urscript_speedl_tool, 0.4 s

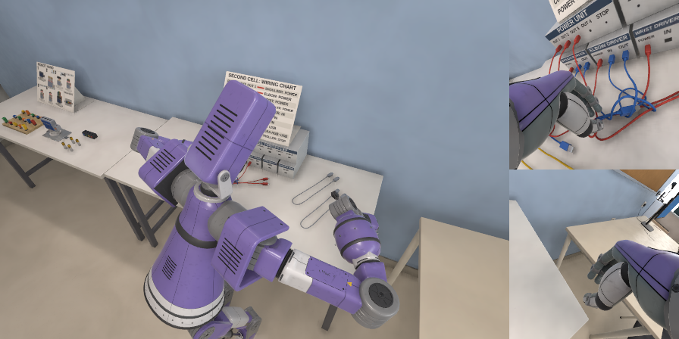R 361 921 615, 1 100 9, 100 -2 9, 25, tips 15 27 124, 24 67 125, 7 66 125, -10 41 66. L -215 1043 1043, 0 100 3, 15 3 -99, 13, tips 15 -33 124, 24 -61 126, 7 -61 125, -10 -40 64. Base. Camera 1113, -2 69 72, 100 3 0

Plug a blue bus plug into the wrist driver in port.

speedl(in_tool([0.000, 0.000, 0.000, 0.00, 0.00, 0.00]), a=5) # right
rq_move(187) # right
set_thumb([0.000, 0.000, 0.000]) # right
set_index([0.000, 0.000, 0.000]) # right
set_middle([0.000, 0.000, 0.000]) # right
set_ring([0.000, 0.000, 0.000]) # right
speedl(in_tool([-0.001, 0.000, 0.003, 0.00, 0.00, 0.00]), a=5) # left
rq_move(218) # left
set_thumb([0.000, -0.004, 0.000]) # left
set_index([0.000, 0.003, -0.001]) # left
set_middle([0.001, 0.003, -0.001]) # left
set_ring([0.000, 0.000, 0.000]) # left
set_base([0.000, 0.000, 0.000])
